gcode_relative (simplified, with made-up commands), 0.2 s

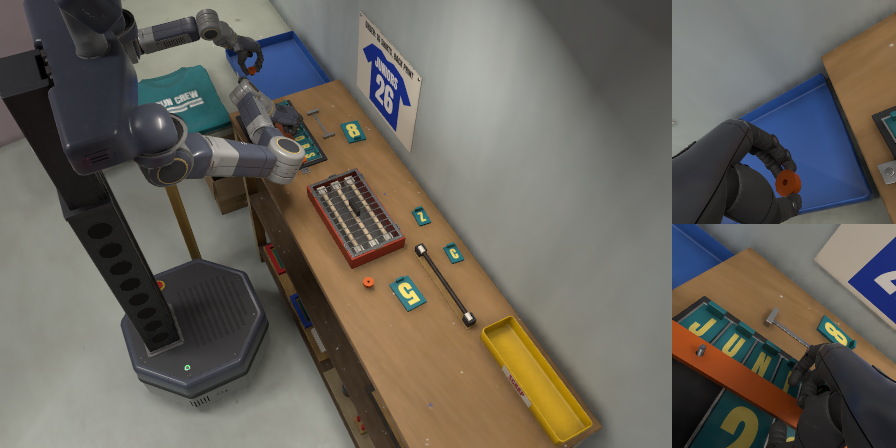R 471 123 18, -1 4 -100, 100 -1 -1, 25, tips 16 20 107, 16 76 107, 6 44 71, -10 41 62, -22 40 56. L 470 384 80, 0 0 -100, -97 -24 0, 20, tips 14 -28 124, 23 -62 125, 6 -63 125, -10 -43 56, -22 -42 51. Base. Camera 45 -1088 1243, 27 54 -80, 90 -45 0

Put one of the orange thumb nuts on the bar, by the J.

T1 G91 G1 X0.1 Y-7.6 Z20.0 A0.0 B0.0 C0.0 S24.3
T1 M100 (index) 0.1 -2.6 0.1
T1 M100 (middle) 0.0 0.0 1.0
T1 M100 (ring) 0.1 -0.2 1.1
T1 M100 (little) -0.3 0.1 1.6
T2 G91 G1 X-0.1 Y-17.3 Z-0.6 A0.0 B0.0 C0.0 S4.7
